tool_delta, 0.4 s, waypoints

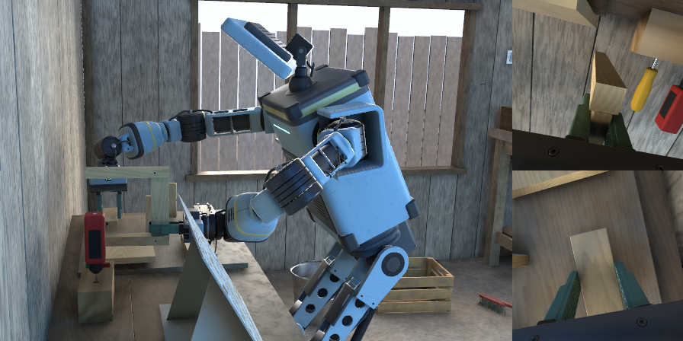R -436 544 1851, 9 94 -32, -98 1 -22, 44. L -245 471 1505, -99 -1 -14, 14 0 -99, 15. Base. Camera 1405, 0 21 98, 100 -2 0

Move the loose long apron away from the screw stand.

R491501527500500500489 L500500500500500500485 B500500500
